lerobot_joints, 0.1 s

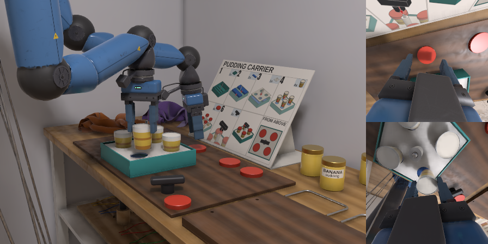R joints -28 -2 108 0 -107 -17, 380 -55 127, 0 -1 -100, 71 -70 1, 51. L joints -20 31 52 0 -76 -2, 601 23 69, 12 -5 -99, -38 -92 0, 73. Torso joints 845. Base. Camera -97 -1034 393, 51 83 -23, 85 -52 0
{"right_j1.pos": -28.4, "right_j2.pos": -1.7, "right_j3.pos": 108.2, "right_j4.pos": -0.4, "right_j5.pos": -106.6, "right_j6.pos": -17.0, "right_grip.pos": 54, "left_j1.pos": -20.2, "left_j2.pos": 30.6, "left_j3.pos": 52.4, "left_j4.pos": 0.3, "left_j5.pos": -75.6, "left_j6.pos": -2.5, "left_grip.pos": 77, "t1.pos": 845.0, "forward.pos": 0.0, "left.pos": 0.0, "turn_left.pos": 0.0}

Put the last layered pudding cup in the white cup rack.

{"right_j1.pos": -29.9, "right_j2.pos": -2.1, "right_j3.pos": 108.5, "right_j4.pos": -0.1, "right_j5.pos": -106.6, "right_j6.pos": -15.4, "right_grip.pos": 49, "left_j1.pos": -20.2, "left_j2.pos": 30.6, "left_j3.pos": 52.4, "left_j4.pos": 0.3, "left_j5.pos": -75.6, "left_j6.pos": -2.5, "left_grip.pos": 77, "t1.pos": 845.0, "forward.pos": 0.1, "left.pos": 0.1, "turn_left.pos": 0.0}
